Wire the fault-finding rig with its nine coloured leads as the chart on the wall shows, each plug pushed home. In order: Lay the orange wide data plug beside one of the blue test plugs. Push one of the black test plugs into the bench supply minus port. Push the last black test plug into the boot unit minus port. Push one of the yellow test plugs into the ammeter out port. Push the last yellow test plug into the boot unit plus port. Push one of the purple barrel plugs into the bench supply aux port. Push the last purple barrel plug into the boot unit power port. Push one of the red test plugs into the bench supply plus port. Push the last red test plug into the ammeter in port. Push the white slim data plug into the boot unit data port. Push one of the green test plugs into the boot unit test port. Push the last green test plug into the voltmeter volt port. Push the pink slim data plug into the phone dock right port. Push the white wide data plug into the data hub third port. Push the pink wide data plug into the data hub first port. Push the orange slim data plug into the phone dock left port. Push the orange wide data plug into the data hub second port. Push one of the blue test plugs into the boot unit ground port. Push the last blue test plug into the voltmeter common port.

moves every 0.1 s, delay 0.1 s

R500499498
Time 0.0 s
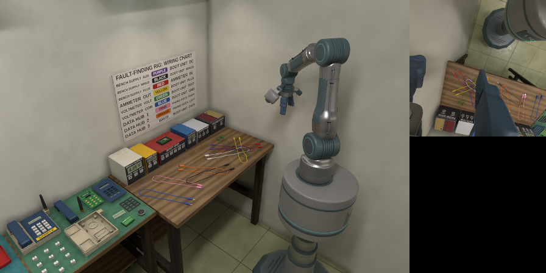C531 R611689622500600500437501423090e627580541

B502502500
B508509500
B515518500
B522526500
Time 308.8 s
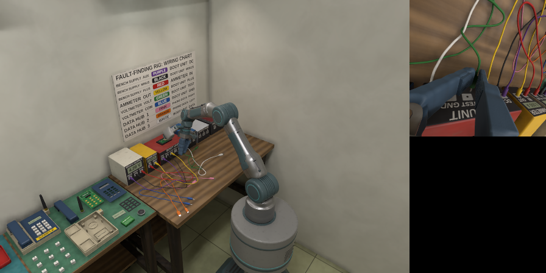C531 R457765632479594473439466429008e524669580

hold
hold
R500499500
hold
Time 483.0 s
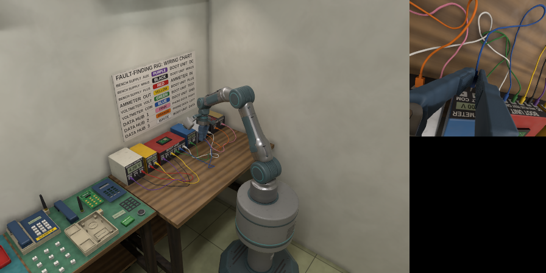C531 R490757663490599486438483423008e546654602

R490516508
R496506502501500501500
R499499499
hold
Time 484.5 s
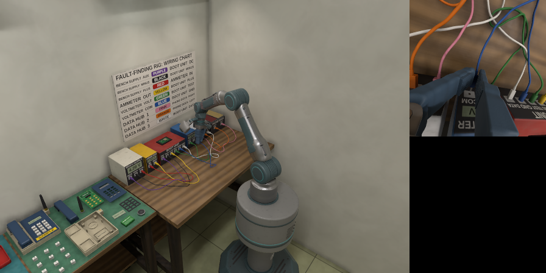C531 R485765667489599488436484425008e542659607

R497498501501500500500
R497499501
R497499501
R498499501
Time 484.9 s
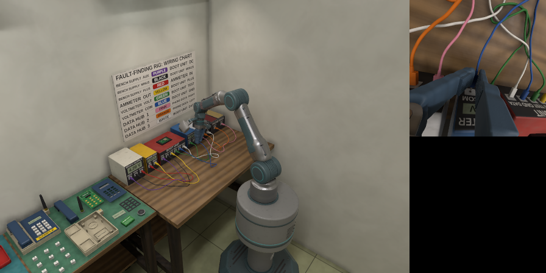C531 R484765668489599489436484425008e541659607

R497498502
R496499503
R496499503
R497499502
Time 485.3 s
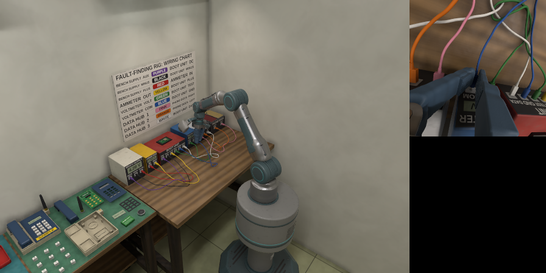C531 R482765669489599489436484425007e540661608

R497499502
R500499499
R501499498
hold
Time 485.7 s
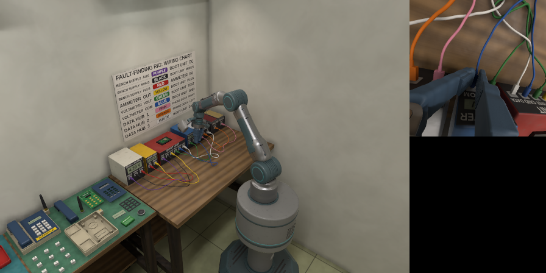C531 R482765670489599489436485425007e540661609

hold
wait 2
R500499497500500500506
hold
R500500497
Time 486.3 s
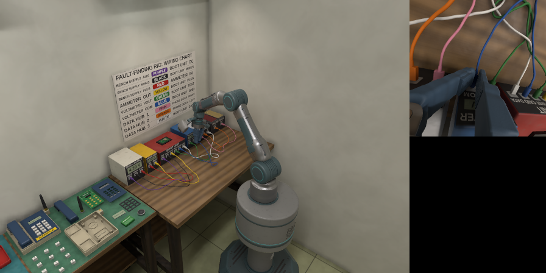C531 R482765670489599489436485425007e540660608

R499502498
R499503498
R500503498500500500486
R501501499
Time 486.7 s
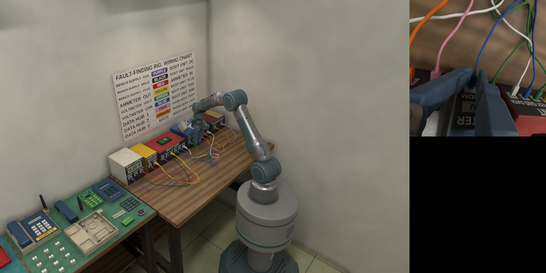C531 R481766669489599489436485425013e540661608

hold
hold
R500498499
hold
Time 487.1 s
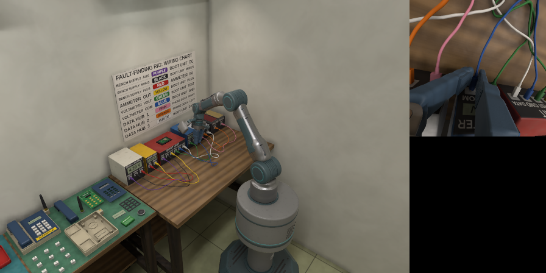C531 R482767669489599489435484425010e540661609

hold
R499498499
R498498501
R496498502501499501500
R494498503
R494498504
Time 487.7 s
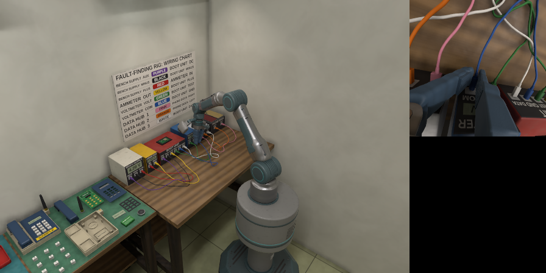C531 R482767670489599489436484425010e540661609

R493498504
R494498503
hold
hold
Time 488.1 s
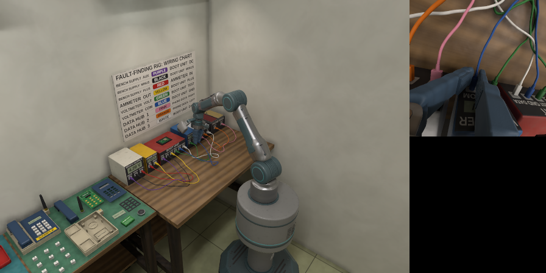C531 R481767670489599489436484425010e539662610

R498498499
R501498497
R502498496
hold
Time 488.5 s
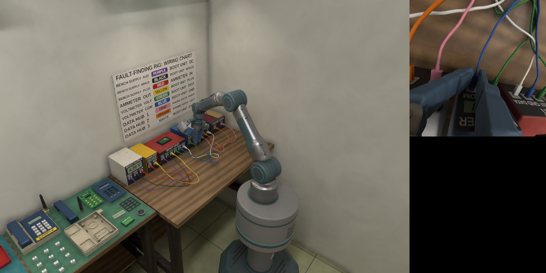C531 R481767670488599490436485425010e539662609

R502498496500500500500
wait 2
R501498497
R500498498500500500514
R499498498500500500504
R499498497
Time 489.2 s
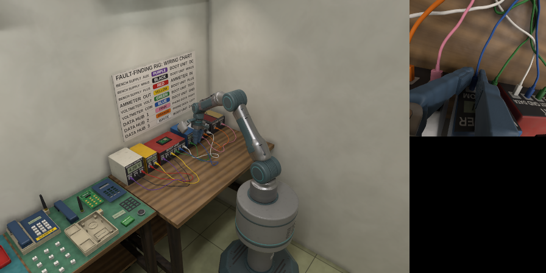C531 R481767670488599489436484425012e540661609

hold
hold
hold
hold
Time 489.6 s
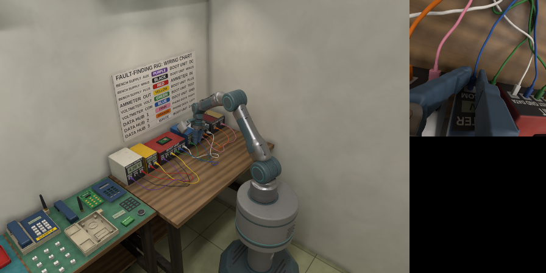C531 R481767670488599490436484425014e539661609

hold
hold
hold
R501498499
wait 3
R501494500
R502489500
R503483501
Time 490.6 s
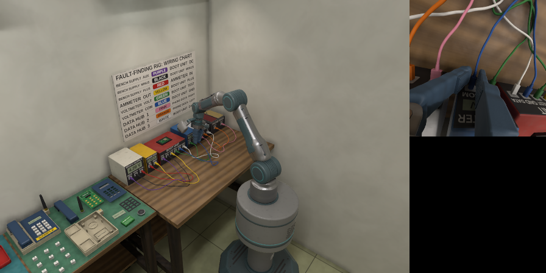C531 R481765670488599489436484425014e540661608

R505478500500500500536
R514467494501500499500
R525459486502500498500
R536461476503500497500
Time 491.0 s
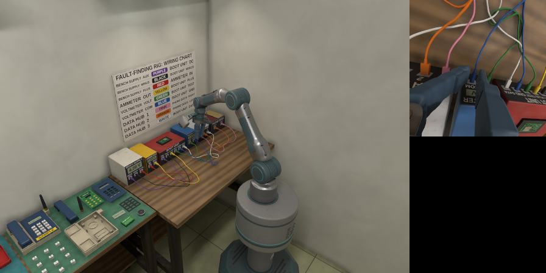C531 R485755669489599490436486425026e543657605

R542469469504500495500
R545473466504500494500
R545473466504500495500
R545474467503500495500
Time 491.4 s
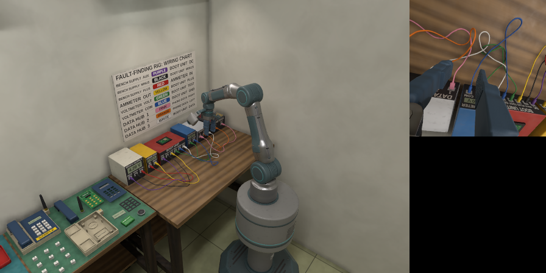C531 R505740654495600498435495424050e559643584

R543475467503500496500
R536479472
R527484479500500498500
R515491489
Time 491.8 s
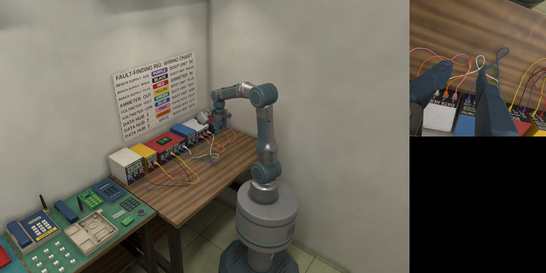C531 R521732643499600501435500424050e571638568

hold
hold
hold
hold
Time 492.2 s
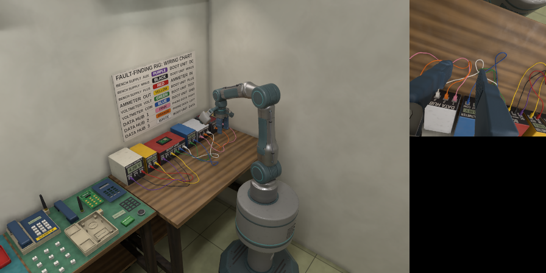C531 R522731642500600500435500424050e571638567

hold
hold
hold
hold
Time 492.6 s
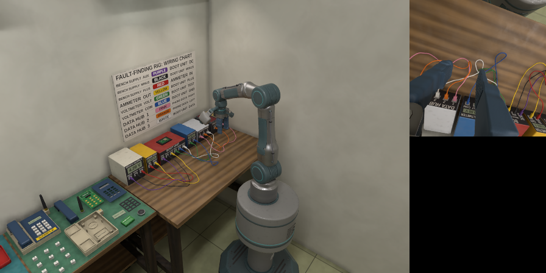C531 R522731642500600500435500424050e571638567

hold
hold
hold
hold
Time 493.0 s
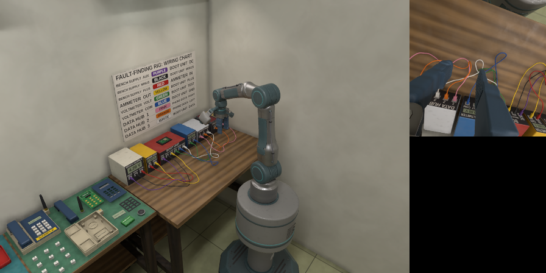C531 R522731642500600500435500424050e571638567

done
